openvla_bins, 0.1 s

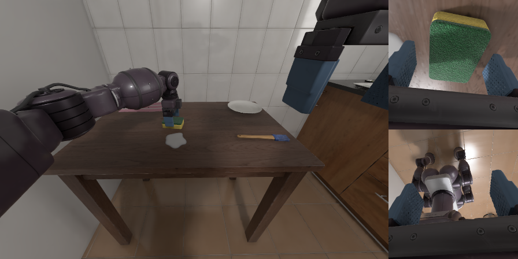R 172 -37 149, 0 84 55, 100 -1 1, 94. L -104 -54 620, 1 84 54, 12 -54 83, 94. Camera 1116, 0 -84 -55

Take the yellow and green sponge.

128 128 128 128 128 128 255 128 131 130 128 128 128 228
